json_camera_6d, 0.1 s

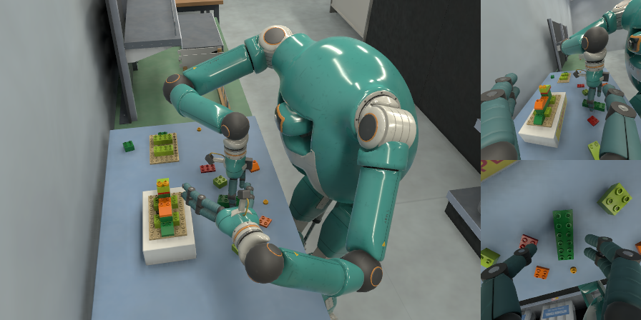R -14 97 1249, 0 78 63, 15 -62 77, 74, tips 0 -46 145, 12 45 146, -12 45 146. L -49 67 974, -40 -52 76, 90 -4 44, 126, tips 0 75 145, 12 -74 147, -12 -74 147. Base. Camera 907, 0 -78 -63
{"right": {"position": [-0.014, 0.097, 1.249], "rotation": [-0.988, -0.099, 0.118, 0.154, -0.618, 0.771], "gripper": 0.074, "thumb": [0.000, -0.046, 0.145], "index": [0.012, 0.045, 0.146], "middle": [-0.012, 0.045, 0.146]}, "left": {"position": [-0.049, 0.067, 0.974], "rotation": [0.196, -0.854, -0.482, 0.896, -0.043, 0.441], "gripper": 0.126, "thumb": [0.000, 0.075, 0.145], "index": [0.012, -0.074, 0.147], "middle": [-0.012, -0.074, 0.147]}, "base": [0.000, 0.000, 0.000]}

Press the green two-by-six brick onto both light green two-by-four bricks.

{"right": {"position": [-0.018, 0.099, 1.259], "rotation": [-0.992, -0.089, 0.092, 0.128, -0.619, 0.775], "gripper": 0.064, "thumb": [0.000, -0.040, 0.145], "index": [0.012, 0.040, 0.146], "middle": [-0.012, 0.040, 0.146]}, "left": {"position": [-0.049, 0.068, 0.974], "rotation": [0.196, -0.854, -0.482, 0.896, -0.043, 0.441], "gripper": 0.126, "thumb": [0.000, 0.075, 0.145], "index": [0.012, -0.074, 0.147], "middle": [-0.012, -0.074, 0.147]}, "base": [0.000, 0.000, 0.000]}
